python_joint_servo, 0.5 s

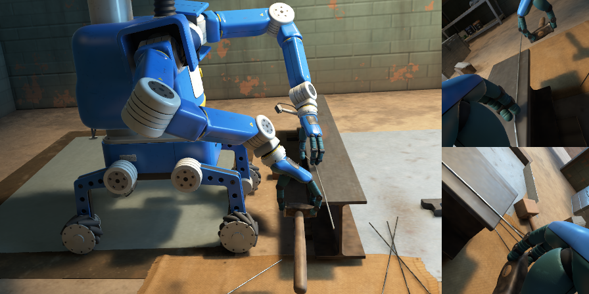R joints 9 83 -44 130 23 -58 72, 416 -343 213, -7 -10 -99, 99 -10 -6, 58, tips 14 11 125, 25 79 125, -1 89 126. L joints 87 42 -117 103 42 -3 58, 469 -22 221, -12 -17 -98, -42 90 -10, 60, tips 15 -9 124, 21 -84 125, 4 -84 125. Torso joints 22. Base. Camera 379 -1467 784, -12 94 -33, 99 10 -8
right.servo_j([0.163, 1.452, -0.775, 2.263, 0.406, -1.021, 1.256])
right.gripper.move(0.058)
right.move_thumb(0.014, 0.011, 0.125)
right.move_index(0.025, 0.079, 0.125)
right.move_middle(-0.001, 0.089, 0.126)
left.servo_j([1.513, 0.730, -2.041, 1.801, 0.731, -0.048, 1.009])
left.gripper.move(0.060)
left.move_thumb(0.015, -0.009, 0.124)
left.move_index(0.021, -0.084, 0.125)
left.move_middle(0.004, -0.084, 0.125)
torso.move(0.022)
base.move(0.000, 0.000, 0.000)

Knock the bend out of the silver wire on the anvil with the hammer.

right.servo_j([0.165, 1.453, -0.774, 2.268, 0.405, -1.031, 1.255])
right.gripper.move(0.043)
right.move_thumb(0.018, 0.045, 0.118)
right.move_index(0.021, 0.062, 0.123)
right.move_middle(0.004, 0.075, 0.123)
left.servo_j([1.589, 0.677, -2.191, 1.715, 0.759, 0.164, 1.026])
left.move_thumb(0.015, -0.010, 0.124)
left.move_middle(0.004, -0.085, 0.126)
